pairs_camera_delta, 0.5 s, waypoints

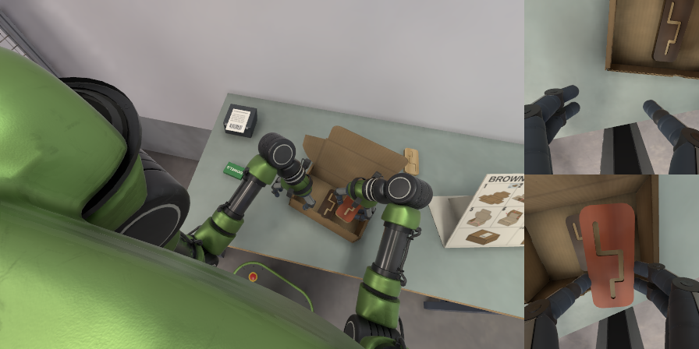R 279 105 764, 1 47 88, 79 54 -29, 47, tips 0 -32 144, 12 32 146, -12 32 146. L 95 77 761, 0 46 89, 84 48 -25, 80, tips 0 49 145, 12 -48 147, -12 -47 147. Base. Camera 856, 0 -46 -89

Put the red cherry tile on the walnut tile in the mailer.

R: position x=-39 y=-27 z=+24 rotation rx=+0.3 ry=-2.7 rz=-3.9 grip=-15 thumb thumb_x=+0 thumb_y=+32 thumb_z=-11 index index_x=+0 index_y=-27 index_z=-7 middle middle_x=+0 middle_y=-27 middle_z=-8 | L: position x=+0 y=+0 z=+0 thumb thumb_x=+0 thumb_y=+0 thumb_z=+0 index index_x=+0 index_y=+0 index_z=+0 middle middle_x=+0 middle_y=+0 middle_z=+0 | base forward=+0 left=+0 turn_left=+0.0
